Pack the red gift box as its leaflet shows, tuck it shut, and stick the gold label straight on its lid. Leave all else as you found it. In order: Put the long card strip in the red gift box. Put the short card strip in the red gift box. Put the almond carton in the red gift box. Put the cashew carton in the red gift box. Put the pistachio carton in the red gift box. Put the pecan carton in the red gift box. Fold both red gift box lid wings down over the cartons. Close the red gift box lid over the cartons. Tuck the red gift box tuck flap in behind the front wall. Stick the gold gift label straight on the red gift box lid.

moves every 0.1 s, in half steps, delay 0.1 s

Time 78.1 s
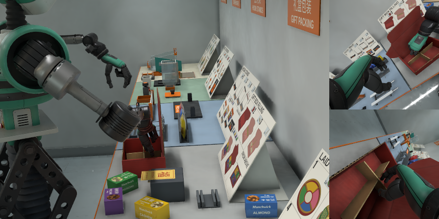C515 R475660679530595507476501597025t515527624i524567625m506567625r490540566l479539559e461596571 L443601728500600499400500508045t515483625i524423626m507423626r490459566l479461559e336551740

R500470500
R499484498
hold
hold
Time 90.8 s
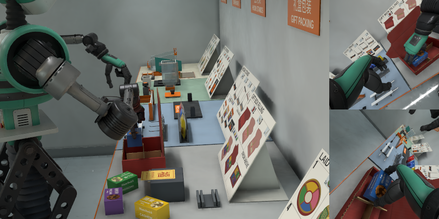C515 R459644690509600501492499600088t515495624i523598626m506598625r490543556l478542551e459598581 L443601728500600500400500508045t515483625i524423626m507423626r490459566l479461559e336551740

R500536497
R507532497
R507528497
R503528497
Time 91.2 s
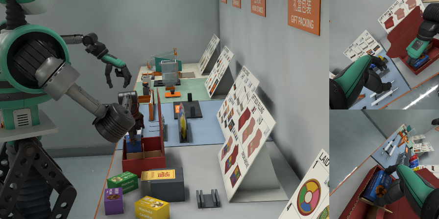C515 R458651690510600501492500600088t515495624i523598626m506598625r490543556l478542551e457600581 L443601728500600500400500508045t515483625i524423626m507423626r490459566l479461559e336551740

R500528500
R499522498
R500514500
hold
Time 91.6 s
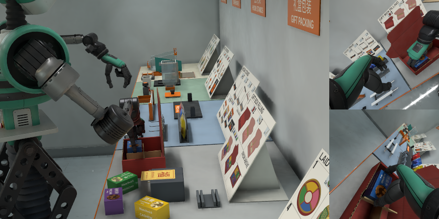C515 R458657689510600501492500600088t515495624i523598626m506598625r490543556l478542551e455601581 L443601728500600500400500508045t515483625i524423626m507423626r490459566l479461559e336551740

hold
hold
hold
hold
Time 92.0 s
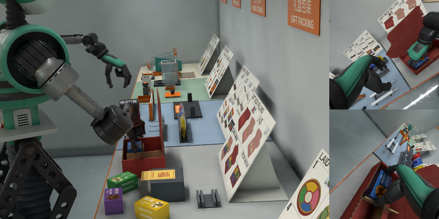C515 R458658689510600501492500600088t515495624i523598626m506598625r490543556l478542551e455601581 L443601728500600500400500508045t515483625i524423626m507423626r490459566l479461559e336551740

hold
Rt500505501i500497500m500497500
Rt501500500i500499500m500499500
Rt500499500i500501500m500501500
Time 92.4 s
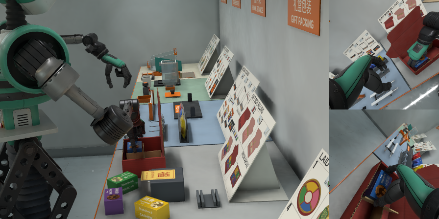C515 R458657689510600501492499600089t515494624i523598625m506598625r490543556l478542551e455601581 L443601728500600500400500508045t515483625i524423626m507423626r490459566l479461559e336551740

Rt500499500i500502500m500502500
Rt500499500i500503500m500503500
Rm500503500r500499501l500500501
Rt500499500r500498504l500499504
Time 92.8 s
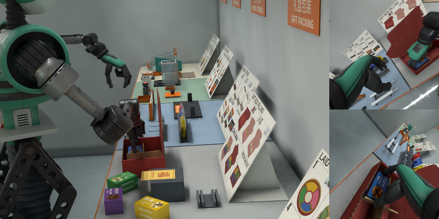C515 R458657689510600501492499600094t515492624i523601625m506600625r490543556l478542551e455601581 L443601728500600500400500508045t515483625i524423626m507423626r490459566l479461559e336551740

Rl500499503
R499496498m500501500
R499490498r500500502l500500502
R500476500r500499503
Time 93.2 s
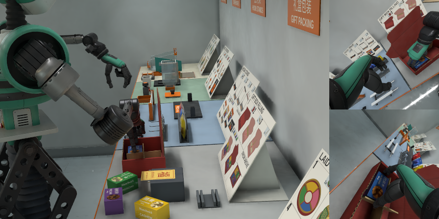C515 R458657689510600501492499600095t515491624i523602625m506602625r490541560l478541554e455601581 L443601728500600500400500508045t515483625i524423626m507423626r490459566l479461559e336551740

R500464500r500498503
R500462500r500499503l500500502
R500470500
R500482500r500501503l501499503
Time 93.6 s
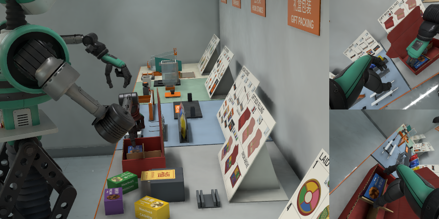C515 R458651689510600501492499600096t515491624i523602625m506602625r490540563l478540557e456600580 L443601728500600499400500508045t515483625i524423626m507423626r490459566l479461559e336551740

hold
R502498499l501499502
hold
hold
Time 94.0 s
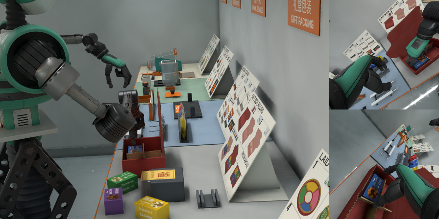C515 R458649689510600501492500600096t515491624i523602625m506602625r490540566l479539559e457599580 L443601728500600500400500508045t515483625i524423626m507423626r490459566l479461559e336551740

hold
R503496487500492497500e511490488
R507490471499486496500
R513482443501478494500
R518478421501474492500
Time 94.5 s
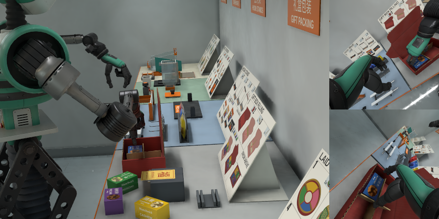C515 R459648687511599502487500599096t515491624i523602625m506602625r490540566l479539560e459598578 L443601728500600499400500508045t515483625i524423626m507423626r490459566l479461559e336551740

R524476403502470490500
R524476396502470490500
R524476393502472493500
R521476393502474493500
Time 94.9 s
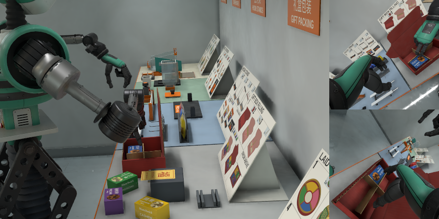C515 R464643669517598506468499595096t515491624i523602625m506602625r490540566l479539560e463593560 L443601728500600499400500508045t515483625i524423626m507423626r490459566l479461559e336551740

R521478393502474493500
R518482392502474493500
R520482391502474493500
R519484390502476493500
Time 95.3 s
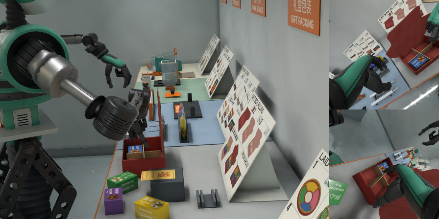C515 R468639648521597512452500587096t515491624i523602625m506602625r490540566l479539560e462583540 L443601728500600499400500508045t515483625i524423626m507423626r490459566l479461559e336551740

R516488389503476495500
R514490391503476495500
R513496389502478496500
R513500389502480496500
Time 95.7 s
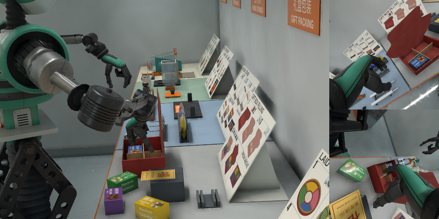C515 R471636626523596519438500578096t515491624i523602625m506602625r490540566l479539560e456571522 L443601728500600499400500508045t515483625i524423626m507423626r490459566l479461559e336551740

R510506389503480497500
R510512389505480496500
R511522390503484497500
R511528393503488497500
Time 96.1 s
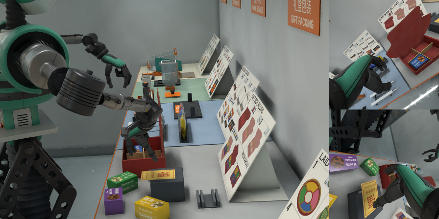C515 R474637604523594524427500569096t515491624i523602625m506602625r490540566l479539560e447557510 L443601728500600499400500508045t515483625i524423626m507423626r490459566l479461559e336551740

R514536396502490499500
R519542400500492497500
R521546408
R523544420500498500500
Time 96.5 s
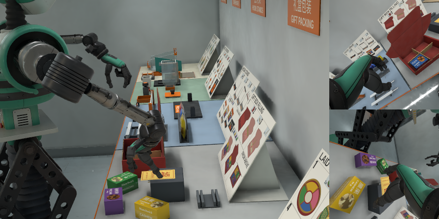C515 R477644583523593528423500563096t515491624i523602625m506602625r490540566l479539560e443549507 L443601728500600499400500508045t515483625i524423626m507423626r490459566l479461559e336551740

R517536442
R514526466
R507514487
hold
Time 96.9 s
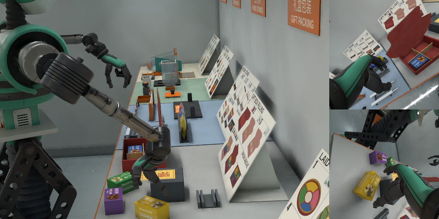C515 R480651571522593528422500562096t515491624i523602625m506602625r490540566l479539560e442550507 L443601728500600500400500508045t515483625i524423626m507423626r490459566l479461559e336551740

R500500500
hold
hold
R497506500t500497499i500503499m500503500
R494516502
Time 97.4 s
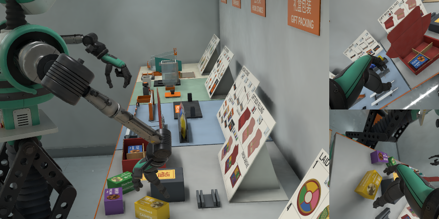C515 R481652570522593528422500563096t515491624i523602625m506602625r490540566l479539560e443550507 L443601728500600500400500508045t515483625i524423626m507423626r490459566l479461559e336551740

R493530503
R493538503i500501500
R494538502
R498534501
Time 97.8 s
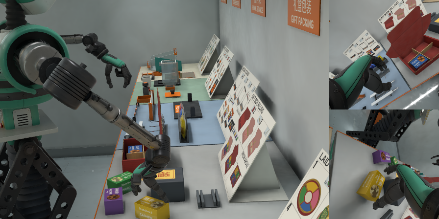C515 R479657571522593528422500562096t515489623i523605624m506605625r490540566l479539560e444553508 L443601728500600500400500508045t515483625i524423626m507423626r490459566l479461559e336551740

R498524501
R499516498
hold
R500502500
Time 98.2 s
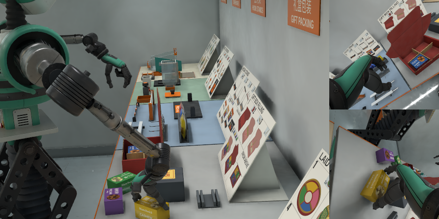C515 R479663571522593528422500562096t515489623i523605624m506605625r490540566l479539560e444557509 L443601728500600500400500508045t515483625i524423626m507423626r490459566l479461559e336551740

hold
hold
Rt500509501i500492501m500495500
hold
Rt500506501i500494500m500495500
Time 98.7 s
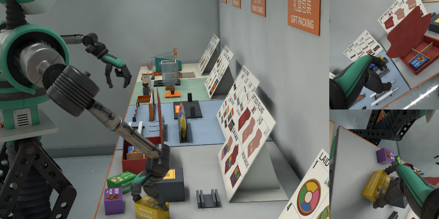C515 R479663571522593528422500563093t515493624i523600625m506602625r490540566l479539560e444557509 L443601728500600500400500508045t515483625i524423626m507423626r490459566l479461559e336551740

Rt500499500i500501500m500495500
Rm500495500
Rt500504501i500497501m500499500
Rt500510502i500494501m500499500r500500499l500500499
Rt500514502i500493501m500497500r500500497l500500497
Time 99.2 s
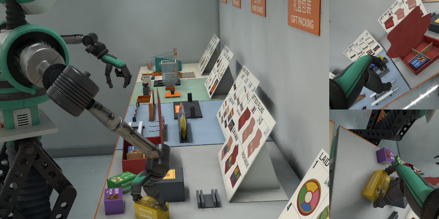C515 R479663571522593528422500563090t515493624i524599626m506598625r490540566l479539560e444557509 L443601728500600500400500508045t515483625i524423626m507423626r490459566l479461559e336551740

Rt500515502i500493501m500495500l501500497
Rr500500497
Ri499492501m500494500r500500497l501501498
Rl500500498
R500496500r500500497l500500498
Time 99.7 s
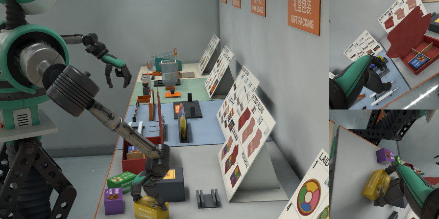C515 R479663571522593528422500563087t515496624i524598625m506598625r491540561l479540556e444557509 L443601728500600500400500508045t515483625i524423626m507423626r490459566l479461559e336551740

R500490500l500500498
R500480500r499500497l500501498
R500468500
R499454496
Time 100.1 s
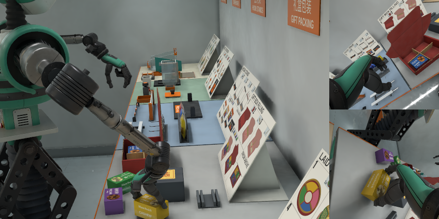C515 R479661571522593528422500563087t515496624i524598625m506598625r490540558l479540553e444556508 L443601728500600500400500508045t515483625i524423626m507423626r490459566l479461559e336551740

R498440488r500501499l500501498
R497424487500502500500
R495410494500506500500
R491406515500510500500t500512501r500501499e467438488
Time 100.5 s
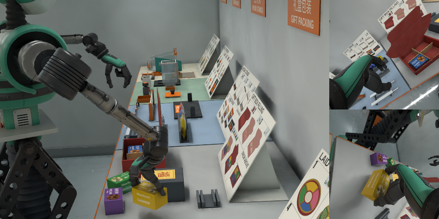C515 R479648569523593528423500563087t515496624i524598625m506598625r490541557l478541551e441547506 L443601728500600500400500508045t515483625i524423626m507423626r490459566l479461559e336551740

R488416548500514500500
R486436578500516500500
R487456595501516502500i500493501r500502499
R486476604501516502500
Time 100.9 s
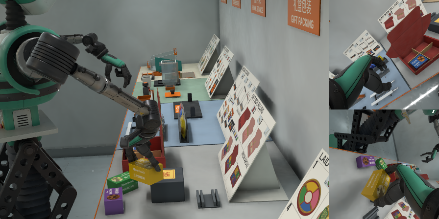C515 R477632579526593525429501571087t515496624i524598625m506598625r490542556l478541551e437537504 L443601728500600500400500508045t515483625i524423626m507423626r490459566l479461559e336551740

R487490608501516502500
R487500608500516500500
R487506608502516499500
R488512605502516499500
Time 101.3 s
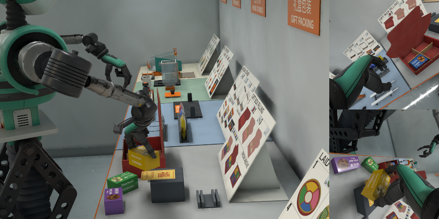C515 R474631601528594521437501578087t515496624i524598625m507598625r490543556l478541551e442546506 L443601728500600500400500508045t515483625i524423626m507423626r490459566l479461559e336551740

R490518598502516499500
R493522580500514500500
R494520553500510500500
R496512529
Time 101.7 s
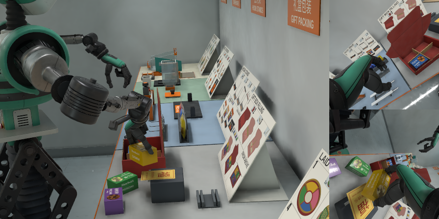C515 R472635619530594519446501584087t515496624i524598625m507598625r490543556l478541551e449564513 L443601728500600500400500508045t515483625i524423626m507423626r490459566l479461559e336551740

hold
Rt501512502
hold
hold
